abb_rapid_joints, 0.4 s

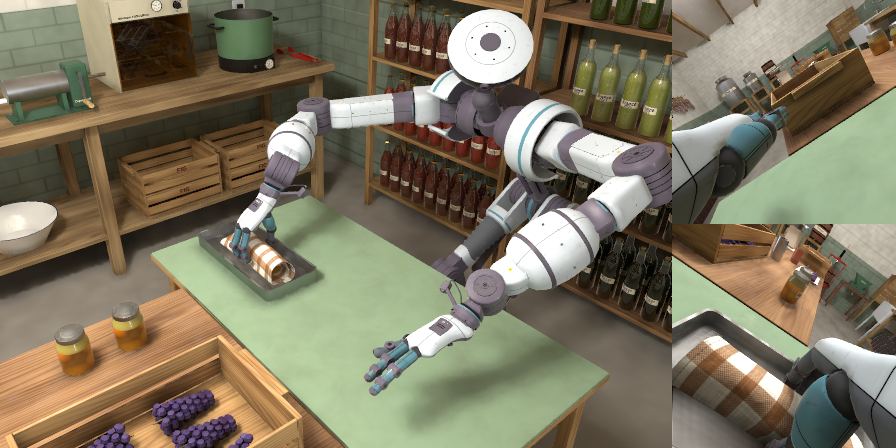R joints 119 35 -85 87 57 -65 50, 918 -94 835, 0 0 -100, 99 14 0, 57, tips 22 18 153, 30 95 155, 5 95 155. L joints -16 117 26 89 41 -16 77, 884 577 858, 35 3 -94, -93 -10 -35, 35, tips 73 -128 92, 38 -177 119, 7 -189 126. Torso joints 292. Base. Camera 1519 1295 1797, -46 -73 -50, -85 53 0
T_ROB_R: MoveAbsJ [118.8,35.1,-84.9,87.5,56.7,-65.2,50.3], vmax, fine, tool0;
T_ROB_R: g_MoveTo 56.6;
T_ROB_R: Set_thumb [21.6,18.2,153.3];
T_ROB_R: Set_index [29.8,95.4,154.8];
T_ROB_R: Set_middle [5.4,94.8,155.2];
T_ROB_L: MoveAbsJ [-16.3,117.3,26.1,89.0,41.0,-16.2,77.2], vmax, fine, tool0;
T_ROB_L: g_MoveTo 34.9;
T_ROB_L: Set_thumb [72.6,-128.1,91.6];
T_ROB_L: Set_index [37.7,-177.5,119.2];
T_ROB_L: Set_middle [6.7,-189.2,126.2];
Set_torso [292.2];
Set_base [0.0,0.0,0.0];

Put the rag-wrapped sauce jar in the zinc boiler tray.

T_ROB_R: MoveAbsJ [119.2,35.1,-84.6,87.5,57.2,-65.7,50.0], vmax, fine, tool0;
T_ROB_R: g_MoveTo 80.8;
T_ROB_R: Set_thumb [21.5,6.8,153.5];
T_ROB_R: Set_index [29.8,109.3,155.0];
T_ROB_R: Set_middle [5.8,107.8,154.9];
T_ROB_L: g_MoveTo 35.2;
T_ROB_L: Set_thumb [71.9,-128.2,91.6];
T_ROB_L: Set_index [37.5,-176.7,120.0];
T_ROB_L: Set_middle [6.7,-189.3,126.1];
Set_base [0.0,-0.1,0.0];
